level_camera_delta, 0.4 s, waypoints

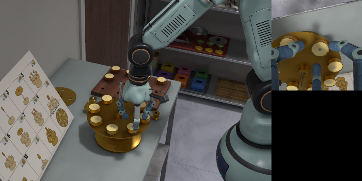R 44 758 934, 0 100 0, -85 0 -52, 52, tips 0 -34 147, 29 17 146, -29 17 146. Base. Camera 901, 3 57 82, 100 -6 0

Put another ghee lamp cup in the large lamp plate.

R528486549501509500503t500498500i502501500m498501500
